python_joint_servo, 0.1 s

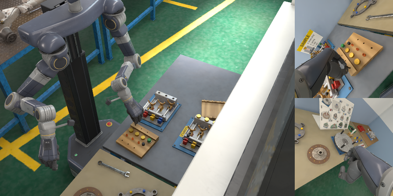R joints 107 53 -78 111 34 -83 39, 356 -521 222, 0 0 -100, 67 -75 0, 10, tips 18 29 106, 18 65 108, 6 43 74, -10 40 66, -21 39 59. L joints 16 17 -77 97 -15 -81 49, 395 -31 69, 3 10 -99, -98 21 0, 0, tips 15 -35 124, 16 -56 125, 7 -44 68, -10 -40 60, -21 -40 54. Torso joints 620. Base. Camera 1122 -849 1358, -43 55 -71, 80 60 -2
right.servo_j([1.864, 0.931, -1.356, 1.937, 0.591, -1.450, 0.676])
right.gripper.move(0.010)
right.move_thumb(0.018, 0.029, 0.106)
right.move_index(0.018, 0.065, 0.108)
right.move_middle(0.006, 0.043, 0.074)
right.move_ring(-0.010, 0.040, 0.066)
right.move_little(-0.021, 0.039, 0.059)
left.servo_j([0.275, 0.298, -1.338, 1.694, -0.266, -1.408, 0.858])
left.gripper.move(0.000)
left.move_thumb(0.015, -0.035, 0.124)
left.move_index(0.016, -0.056, 0.125)
left.move_middle(0.007, -0.044, 0.068)
left.move_ring(-0.010, -0.040, 0.060)
left.move_little(-0.021, -0.040, 0.054)
torso.move(0.620)
base.move(0.000, 0.000, 0.000)

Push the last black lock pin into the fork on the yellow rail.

right.servo_j([1.865, 0.932, -1.355, 1.939, 0.593, -1.452, 0.677])
right.move_middle(0.006, 0.043, 0.073)
left.servo_j([0.328, 0.279, -1.361, 1.781, -0.270, -1.467, 0.811])
left.move_thumb(0.016, -0.049, 0.119)
left.move_index(0.018, -0.042, 0.120)
left.move_middle(0.007, -0.044, 0.066)
left.move_ring(-0.010, -0.041, 0.058)
left.move_little(-0.021, -0.040, 0.053)
